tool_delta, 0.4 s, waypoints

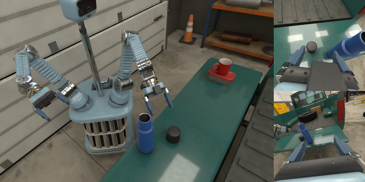R -385 546 485, 80 24 -54, -57 9 -81, 94. L 81 620 529, 32 69 -64, -89 0 -45, 94. Camera 815, -4 68 73, 100 6 0

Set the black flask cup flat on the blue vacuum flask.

R476460639519494488500 L457465586508496492500
